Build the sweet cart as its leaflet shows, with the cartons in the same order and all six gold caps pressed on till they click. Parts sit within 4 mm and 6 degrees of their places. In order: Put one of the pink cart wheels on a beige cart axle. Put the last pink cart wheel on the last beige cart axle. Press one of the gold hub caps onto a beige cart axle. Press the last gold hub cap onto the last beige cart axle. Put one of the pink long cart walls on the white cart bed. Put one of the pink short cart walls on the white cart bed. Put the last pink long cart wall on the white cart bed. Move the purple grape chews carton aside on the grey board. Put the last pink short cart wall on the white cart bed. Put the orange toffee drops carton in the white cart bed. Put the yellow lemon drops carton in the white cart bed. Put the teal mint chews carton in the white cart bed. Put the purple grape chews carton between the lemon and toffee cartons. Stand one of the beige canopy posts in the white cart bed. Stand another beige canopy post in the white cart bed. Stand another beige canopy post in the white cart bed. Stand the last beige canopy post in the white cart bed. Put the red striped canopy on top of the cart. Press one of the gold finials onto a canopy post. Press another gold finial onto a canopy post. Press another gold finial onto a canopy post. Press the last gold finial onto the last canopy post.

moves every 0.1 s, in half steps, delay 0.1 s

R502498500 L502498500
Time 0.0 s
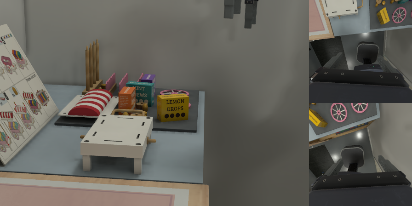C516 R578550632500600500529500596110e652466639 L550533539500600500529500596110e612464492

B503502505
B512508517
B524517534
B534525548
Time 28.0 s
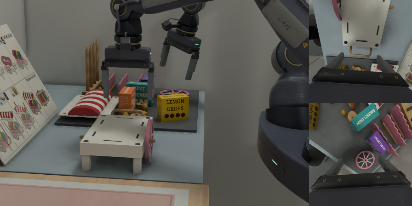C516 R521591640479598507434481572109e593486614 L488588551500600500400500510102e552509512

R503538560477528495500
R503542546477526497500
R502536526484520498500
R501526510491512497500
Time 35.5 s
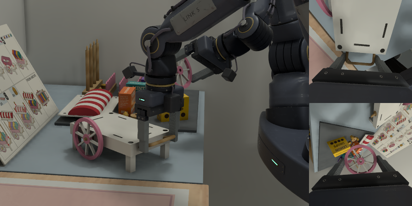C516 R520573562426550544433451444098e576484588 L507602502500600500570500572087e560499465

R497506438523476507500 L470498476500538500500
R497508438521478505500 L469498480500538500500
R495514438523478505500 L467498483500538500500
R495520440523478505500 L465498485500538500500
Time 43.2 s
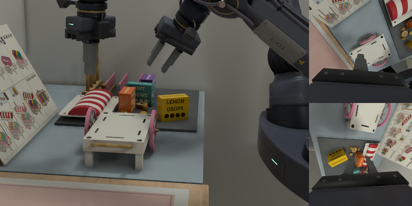C516 R505571566450583523414454476034e582485604 L468566521496600502565501576000e541515487

R484504545474522488500 L475526546500464502500
R484506545474522488500 L478538540500464502500
R486512543474522486500 L484548529502464502500
R486516543474524486500 L489552522502464502500
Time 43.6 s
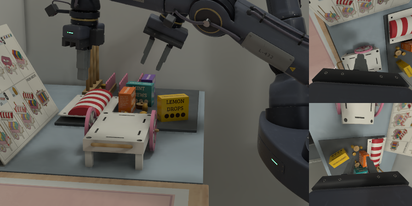C516 R501573578463592511407462504034e584485608 L461573532495600501539501592000e536525500

R486520539472524488500 L494554513502464502500
R487526534472522488500 L497550507502468502500
R489532532474522486500 L500536500500476502500
R490538526474524486500 L502524500500486500500
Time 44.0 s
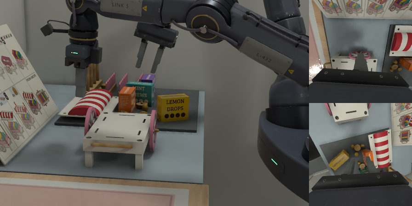C516 R498577585472596498407473524034e581487610 L460584535493600501516500599000e535529501

R494546517474524486500 L502510500500494500500
R498548510474522488500
R499544504474520490500
R502542500478518489500
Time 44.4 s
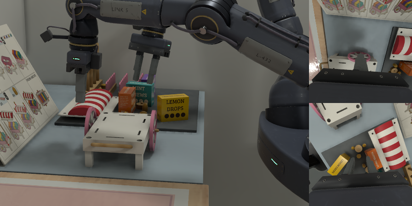C516 R495588590481596481412492546034e573490613 L459587535493600500510500600000e534530501

R504544497487512494500
R502542498
R504536497500500500500
R504526497
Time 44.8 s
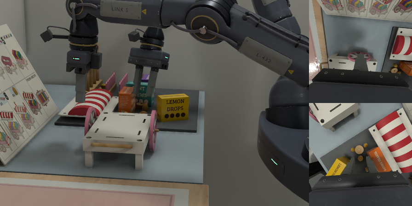C516 R496598590484595474415500553034e567493615 L459587535493600500510500600000e534530501

R502512500
hold
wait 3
L504500497
R501498496 L503500495
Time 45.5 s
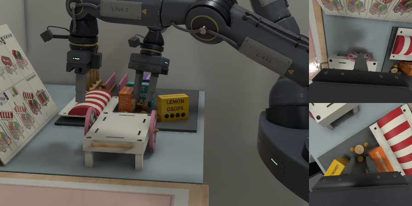C516 R496601590484595474415500552034e565495615 L459587535493600500510500600000e534530501

L503498493
R501498496
hold
hold
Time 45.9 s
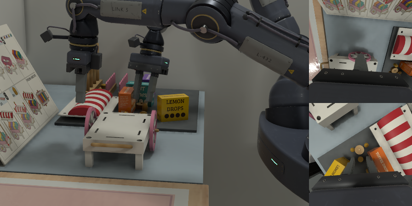C516 R496601590484595474415500552034e565495615 L460587535493600500510500600000e535529501

hold
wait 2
R504514499 L506508499
R504532499 L510520499
R504540499 L508538497
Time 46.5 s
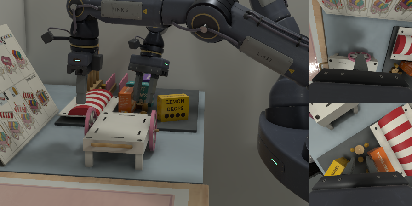C516 R496602590484595474415500552034e565495615 L460588535493600500510500600000e535529500

R502540500 L504550497
R502532500 L504556497
R502522498500500500465 L504554497e488520490
R502510498 L502542498
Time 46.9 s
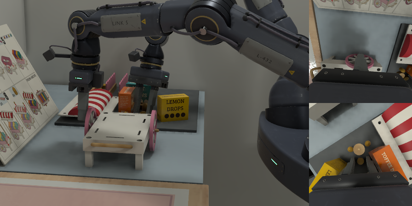C516 R496611590484595474415500552034e559498616 L461600534493600500510500600000e534530499

L502530500
L504514499
hold
L502498498
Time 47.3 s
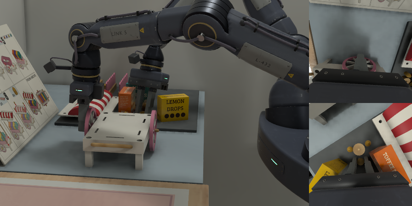C516 R496612590484595474415500552021e558499616 L461605535493600500510500600000e533532497

hold
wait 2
R502468500
R502442500502498502500
R502436498511490506500
